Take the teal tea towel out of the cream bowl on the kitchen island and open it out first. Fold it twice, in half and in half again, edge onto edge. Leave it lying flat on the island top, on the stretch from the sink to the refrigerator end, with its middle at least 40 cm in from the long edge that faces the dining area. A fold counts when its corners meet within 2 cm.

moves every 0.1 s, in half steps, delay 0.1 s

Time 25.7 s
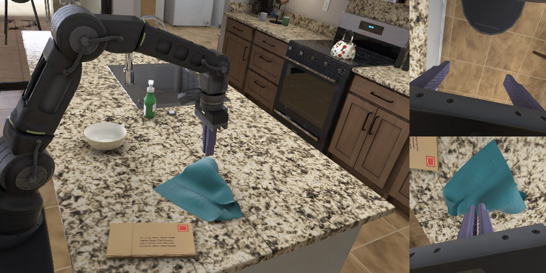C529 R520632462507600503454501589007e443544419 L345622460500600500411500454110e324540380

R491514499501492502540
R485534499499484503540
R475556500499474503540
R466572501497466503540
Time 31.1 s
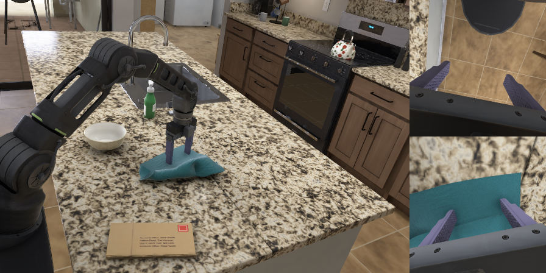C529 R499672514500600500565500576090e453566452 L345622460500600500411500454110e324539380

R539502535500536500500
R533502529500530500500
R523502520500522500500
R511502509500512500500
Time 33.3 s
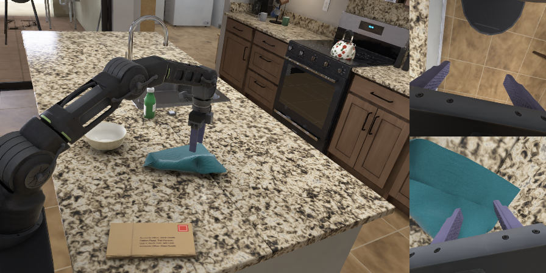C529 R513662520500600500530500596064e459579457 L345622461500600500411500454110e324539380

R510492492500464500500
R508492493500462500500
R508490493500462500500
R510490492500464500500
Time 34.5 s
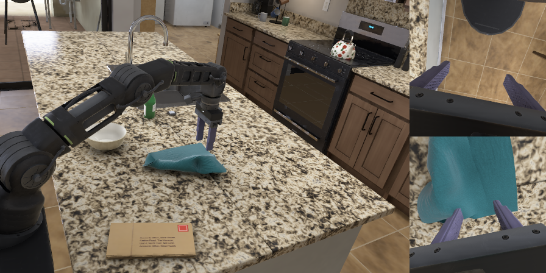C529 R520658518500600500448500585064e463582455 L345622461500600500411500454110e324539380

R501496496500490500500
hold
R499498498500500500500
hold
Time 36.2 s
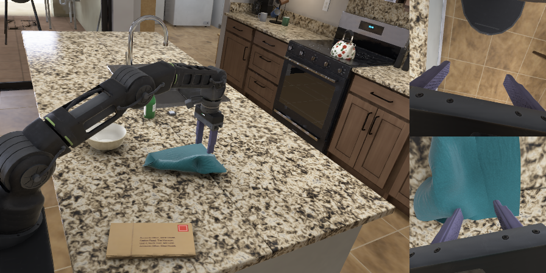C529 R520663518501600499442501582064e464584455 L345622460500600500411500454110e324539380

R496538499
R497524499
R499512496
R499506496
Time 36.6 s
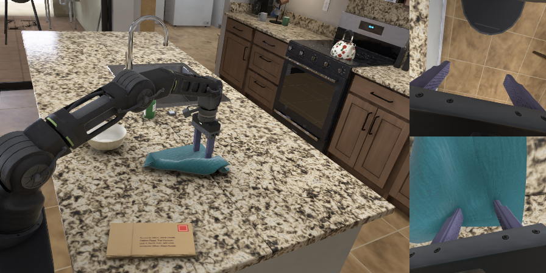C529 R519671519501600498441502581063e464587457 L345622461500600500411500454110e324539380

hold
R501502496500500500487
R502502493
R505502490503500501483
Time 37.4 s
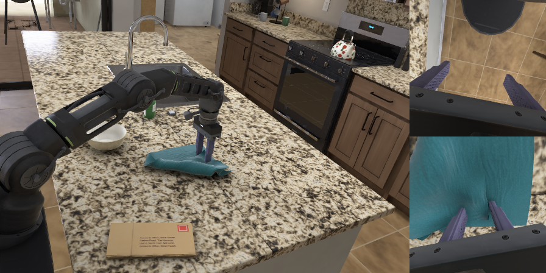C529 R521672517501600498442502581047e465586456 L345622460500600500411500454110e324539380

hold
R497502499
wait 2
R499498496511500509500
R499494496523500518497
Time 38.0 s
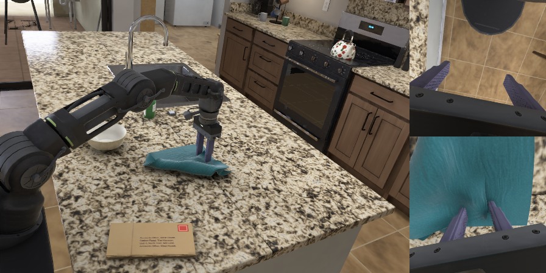C529 R521672517502600498442503581044e464586456 L345622460500600500411500454110e324539380

R501492496530500522496
R501492496531500523504
R500494494531500523500e537500452
R501494491531500523490
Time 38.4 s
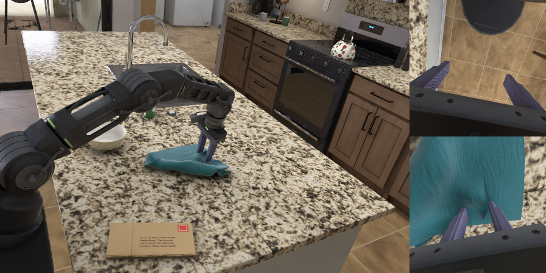C529 R521670517488598517443479579043e470583449 L345622460500600500411500454110e324539380

R503494491533500523500
R503496491531500523500
R502496493530500522495
R502498493527500518500
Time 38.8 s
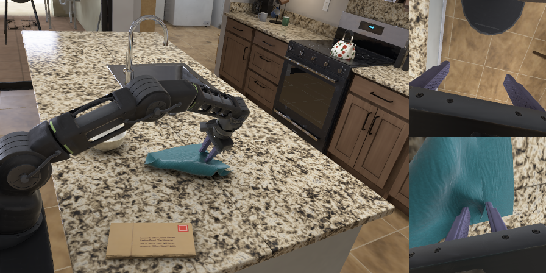C529 R522668515473588538449453572033e477584439 L345622460500600500411500454110e324539380

R500498494516500511500
R501502496505500503497
R497506499492500494500
R496506499479500486500
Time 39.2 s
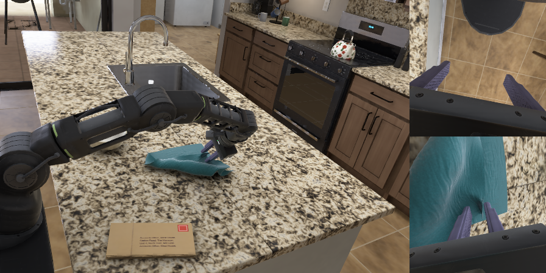C529 R523668514466580549453441565027e480587435 L345622460500600500411500454110e324539380

R496510501472500480500
R496510501470500478500
R497510499470500478500
R497510499470500478497
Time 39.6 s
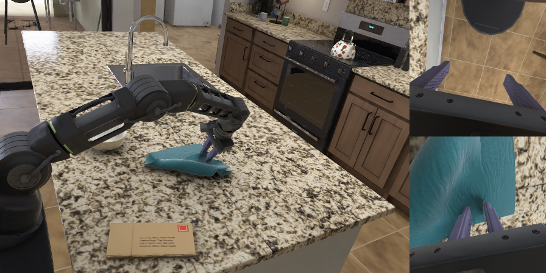C529 R522669515477592533447460575027e475583441 L345622460500600500411500454110e324539380

R499510498470500480500
R499508498473500482490
R496502499478500484490
R491494505483500487490
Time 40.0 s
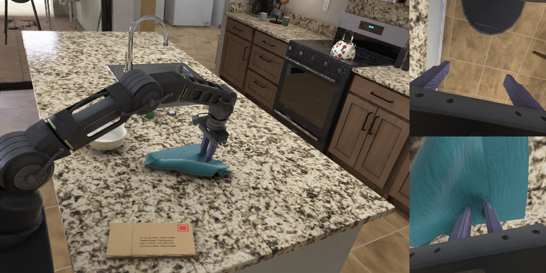C529 R522671515491599512443485581021e469584449 L345622460500600500411500454110e324539380

R492492507486500490492
R494494506489500491494
hold
hold
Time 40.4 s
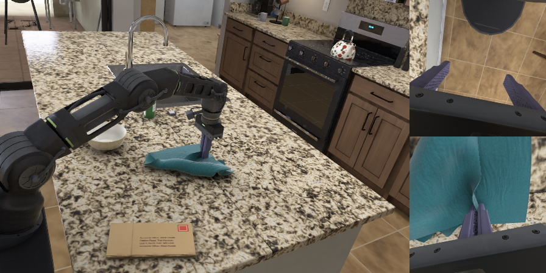C529 R521670517499600501442499581003e466585454 L345622461500600500411500454110e324539380

R499498498
hold
hold
R501486491501502497500
R504470482503506495500
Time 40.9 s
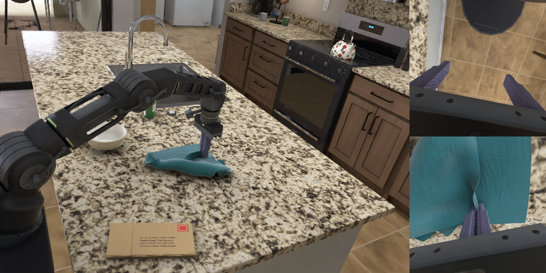C529 R521670517500600500442499581003e465586455 L345622460500600500411500454110e324539380

R508454472506510494500
R510444465508514493500
R511440456506520494500
R512442448505526496500
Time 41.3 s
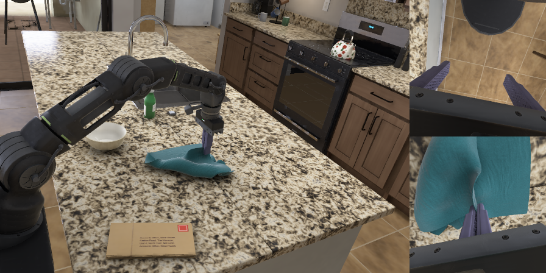C529 R522662512504600504448499585003e463574449 L345622460500600500411500454110e324539380

R511448439504530499500
R510452435504532499500
R507456432502532499500
R502462430501534502500
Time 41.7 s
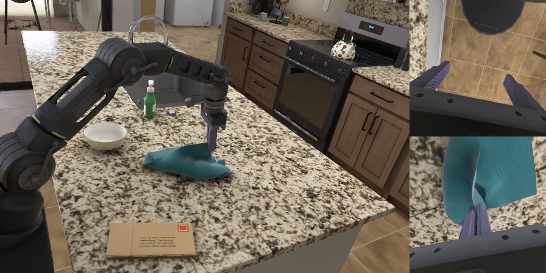C529 R525650500508599506468496595003e459562440 L345622460500600500411500454110e324539380

R499470433499536504500
R496478438499536504500
R492484439497536505500
R487488441496536508500
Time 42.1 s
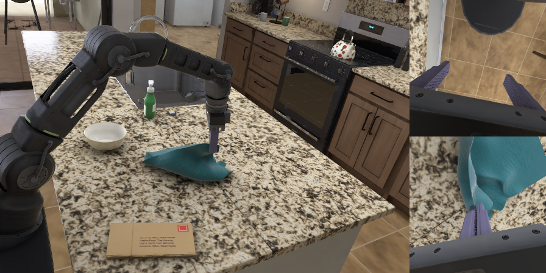C529 R525644486508600505494496600003e455554433 L345622460500600500411500454110e324539380

R484494440496536508500
R482498441498536507500
R482502441497536505500
R479508444497536505500
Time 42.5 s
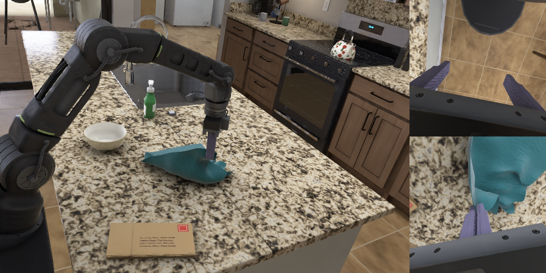C529 R522643473503600501522498598003e451550428 L345622460500600500411500454110e324539380

R478514446499536503500
R476518447501536502500
R475522449501536502500
R475524451499536503500
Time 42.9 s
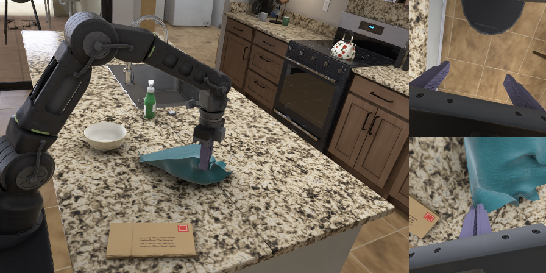C529 R518646461501600500548499588003e448547423 L345622460500600500411500454110e324539380

R474528454500536500500
R473530458501532497500
R475530462504526494500
R477532468508522491500
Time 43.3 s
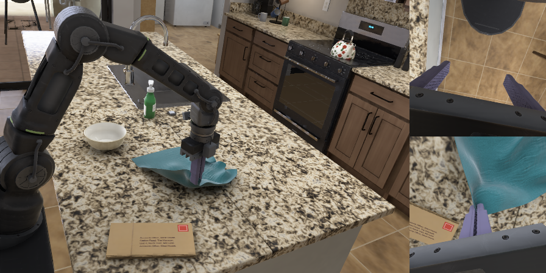C529 R512653451501600500570499572003e444544419 L345622460500600500411500454110e324539380

R476532472509520489500
R475534475510518486500
R475534477510518486500
R478534478511516484500
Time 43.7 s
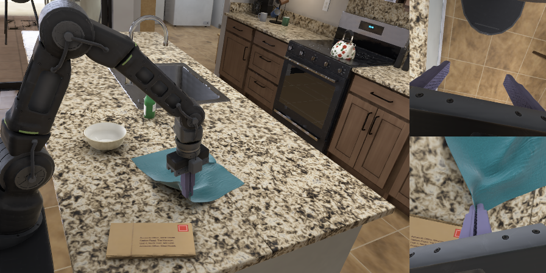C529 R507660445510599506580488559003e439541414 L345622460500600500411500454110e324539380

R479530482516510478500
R482526485518506473500
R486520490515504476500
R489514493511504482500
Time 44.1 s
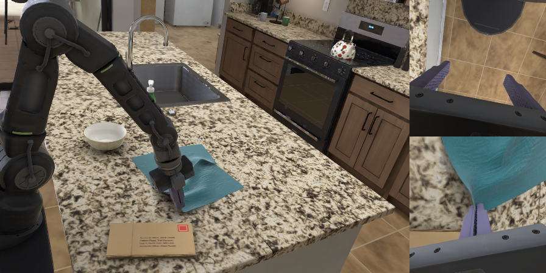C529 R503667441527595516581469550003e433539408 L345622460500600500411500454110e324539380

R494506496
R497500497503500497500
hold
R499498498500500500500
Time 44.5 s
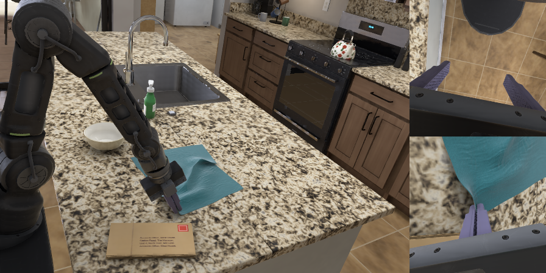C529 R502670440535592520579460547003e433539406 L345622460500600500411500454110e324539380

hold
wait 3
R499498498500500500522
hold
hold
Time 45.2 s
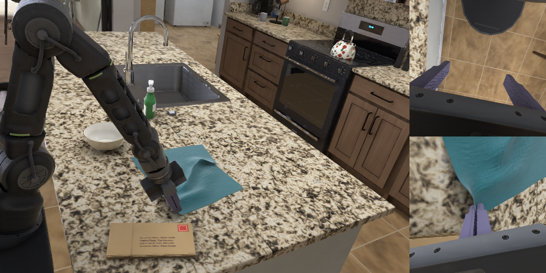C529 R502670440535592520579460547003e433539406 L345622460500600500411500454110e324539380

hold
hold
hold
R500498500
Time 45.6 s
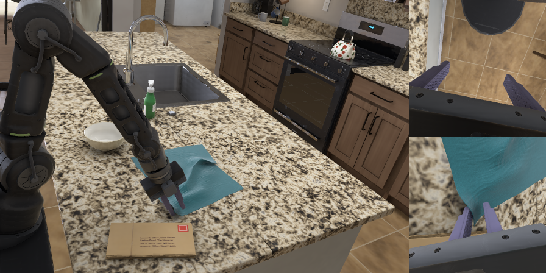C529 R502670440535592520579460547025e433539406 L345622460500600500411500454110e324539380

R503496501
R505494503
R508494504
R503494503
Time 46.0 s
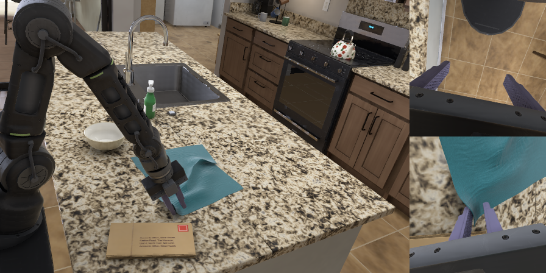C529 R503669441535592520579460547025e433539406 L345622460500600500411500454110e324539380

R497494499
R489494493
R479496486
R472490484497500505500
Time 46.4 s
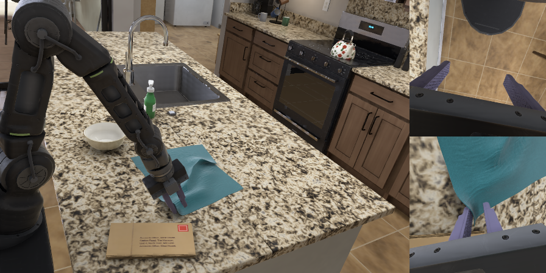C529 R502668441535592520579460547025e432538406 L345622460500600500411500454110e324539380

R472480484492500515500e467494509
R476468485487500523500e470496516
R482454489484500527500e480496511
R489446493484500527500e494498508
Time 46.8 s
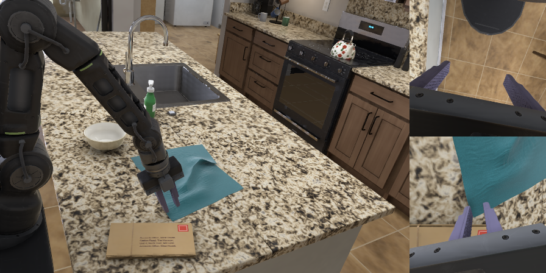C529 R497664438526596515582470549025e426537406 L345622460500600500411500454110e324540380

R497446497485500526500
R499460498490500520500
hold
R499496498
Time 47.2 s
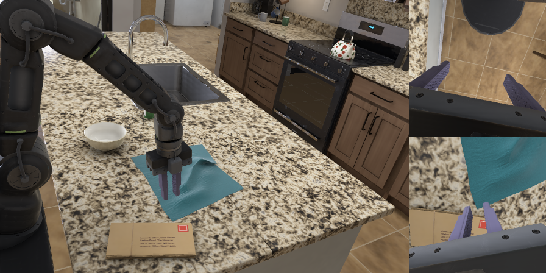C529 R496654437508600505586491551025e426537408 L345622460500600500411500454110e324539380

hold
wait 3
R498500501
hold
hold
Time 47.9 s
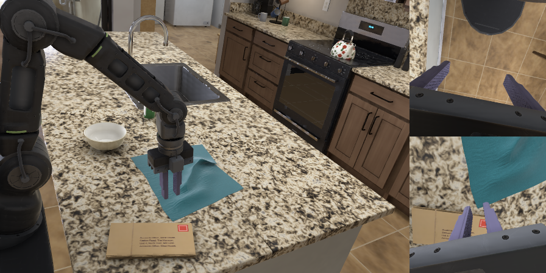C529 R496653437507600504586491551025e426537408 L345622460500600500411500454110e324539380

R499498498
hold
R502498499500498500483
R516498511498494501500
R534500527497488503500
R557500544495478504500
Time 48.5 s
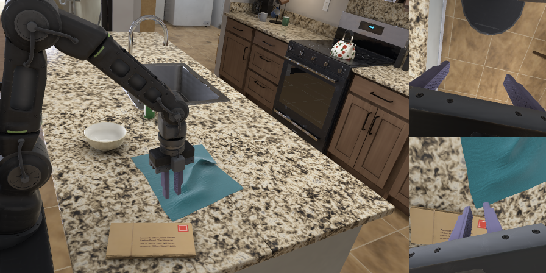C529 R498653438507600504585492553025e428538409 L345622460500600500411500454110e324539380

R574500558496472506500
R580502564496470506500
R580504564497470503500
R578508565499468503500
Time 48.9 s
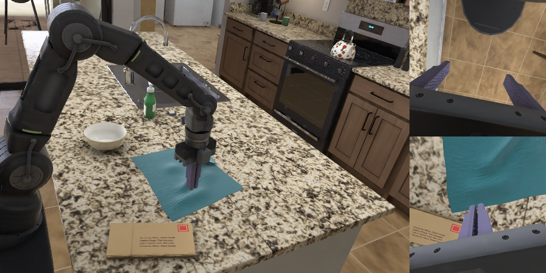C529 R513654450502600501573498568005e444544419 L345622460500600500411500454110e324539380

R579512566499466503500
R578520569500466500500
R576524570501464497500
R575526566501464497500e564584535
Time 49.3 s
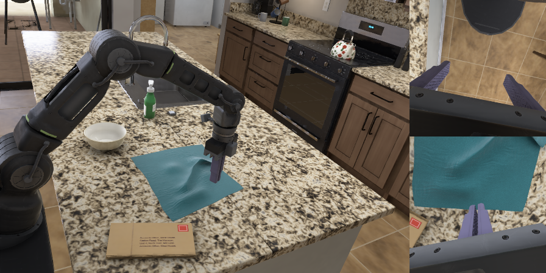C529 R530657465499600499554501584005e460558431 L345622460500600500411500454110e324539380

R571526563501466497500
R552530542501476497500
R527534523501488497500
R511532509503496497500
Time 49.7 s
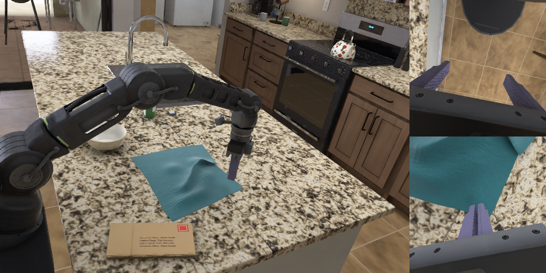C529 R544664478499600499532502595005e473577438 L345622460500600500411500454110e324539380

R504530501
R507528489502504499500
R514520479500508500500
R524510465500512500500
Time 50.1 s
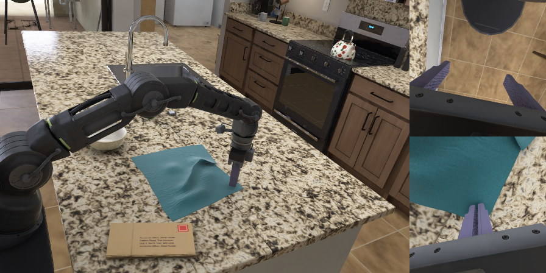C529 R546671479500600500531500595005e475581439 L345622460500600500411500454110e323539380

R529500454500516500500
R528492451501516497500
R520480460503512495500
R501456478504504492500
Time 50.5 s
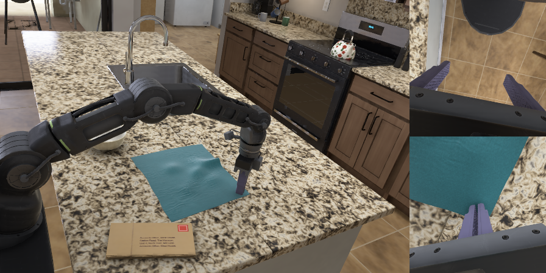C529 R552672470500600500541500591005e477583436 L345622460500600500411500454110e324539380

R482440496503494491500
R460438505500480494500
R444448508498470501500
R448462509497472505500
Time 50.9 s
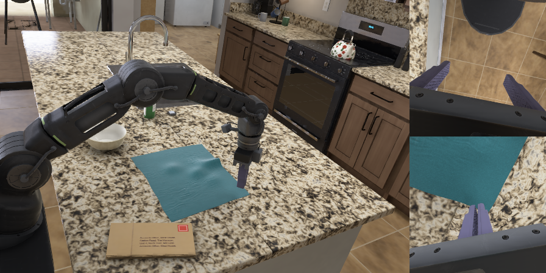C529 R549661468506600502536496593005e471570433 L345622460500600500411500454110e324539380

R461474504497480503500
R478486503499490503500
hold
R499498498
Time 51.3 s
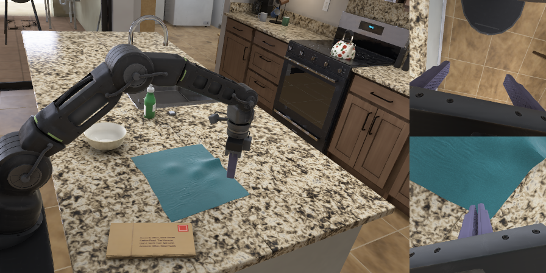C529 R541655470504600501521498598005e466563432 L345622460500600500411500454110e324539380

hold
R497498499500500500540
R493500511500492500540
R488500527500484500540
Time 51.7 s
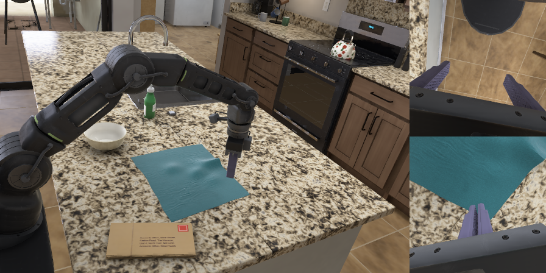C529 R541656470503600501521498598005e466564432 L345622460500600500411500454110e324539380

R483504544498474501540
R478506554498466501540
R475508559500464500540
R476506561500464500500
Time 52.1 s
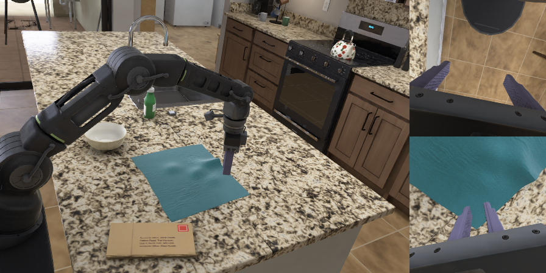C529 R537657479502600501503499600032e466566435 L345622460500600500411500454110e324539380

R476506561499462503500
R475506559499462503500
R475506559500464500500
R477508558500464500500
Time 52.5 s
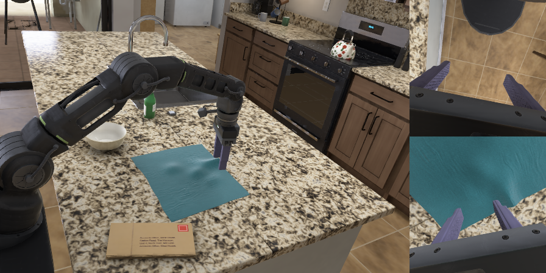C529 R532659493501600501474500597063e467571441 L345622460500600500411500454110e324539380

R478514554500466500500
R480524547498472501500
R486538534500484500500
R490548520
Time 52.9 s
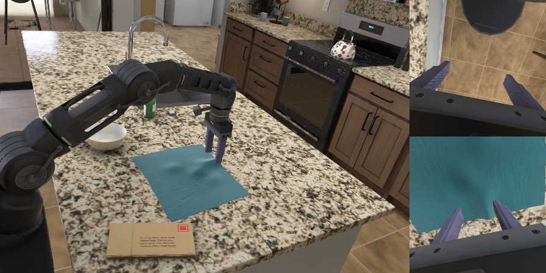C529 R528662505500600500451501587063e468578447 L345622460500600500411500454110e324539380

R494540506
R496528501
R497516499e508512499
R499510498e508510497
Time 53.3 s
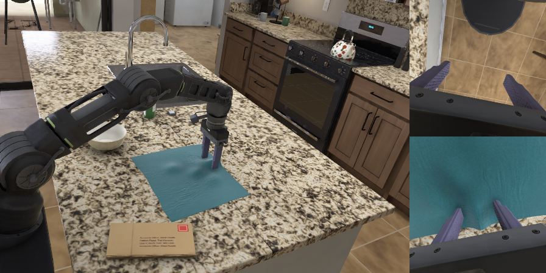C529 R526671508500600500449500586063e468582450 L345622460500600500411500454110e324539380

hold
R499502496500500500514
hold
hold
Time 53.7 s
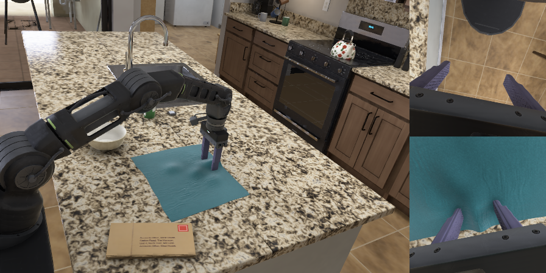C529 R526672508500600500449500586063e469583449 L345622460500600500411500454110e324539380

hold
hold
hold
R499502498500500500514
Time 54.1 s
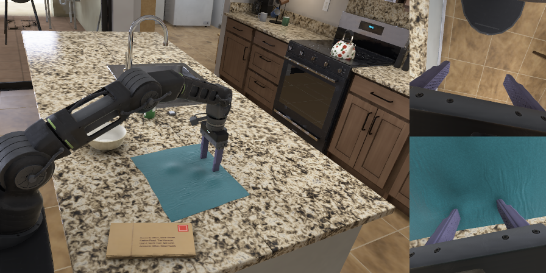C529 R526672508500600500449500586076e469583449 L345622460500600500411500454110e324539380

hold
hold
hold
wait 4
R497486497502500499500
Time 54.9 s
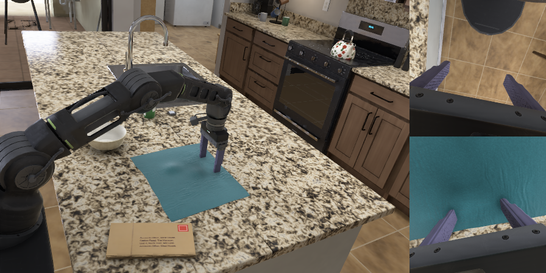C529 R527672508501600500449500586090e469583449 L345622460500600500411500454110e324539380

R497470497503500497490
R494450500508500491473
R482440504508500491500
R456450515
